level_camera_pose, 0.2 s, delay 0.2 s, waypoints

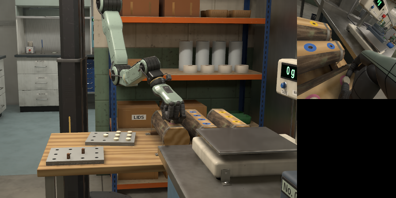R 102 390 1539, 0 100 0, 63 0 -77, 8, tips 23 36 129, 24 73 130, 8 53 78, -13 51 69. Base. Camera 1302, 0 18 98, 100 -1 0
R525597635500600500563500423008t500500500i500500500m500500500r500500500 B500500500

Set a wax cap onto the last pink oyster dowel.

R525595635500600500564500423010t500499500i500501500 B499500500
